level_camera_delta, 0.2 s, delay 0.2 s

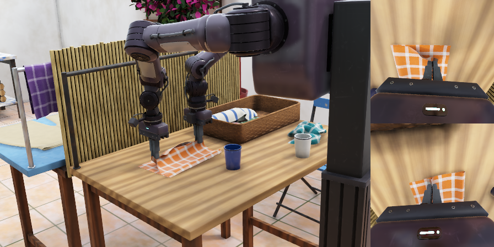R 24 542 1538, 0 100 0, 67 0 -74, 2. L -135 542 1394, -1 100 0, -68 -1 74, 2. Camera 583, -2 29 96, 100 5 0

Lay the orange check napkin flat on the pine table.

R494501504500498500498 L497500500499497500498
